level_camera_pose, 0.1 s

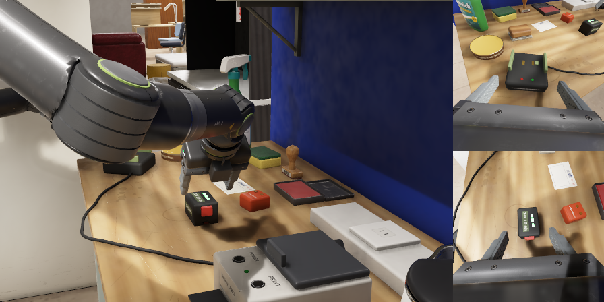R -39 330 934, -19 78 59, 95 0 31, 76. L -317 347 1308, 81 55 -20, -24 0 -97, 110. Camera 1264, 0 27 96, 100 1 0
R490583483481578559595500531076 L421587577581555480476500403110

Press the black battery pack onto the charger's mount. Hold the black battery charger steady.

R490583484
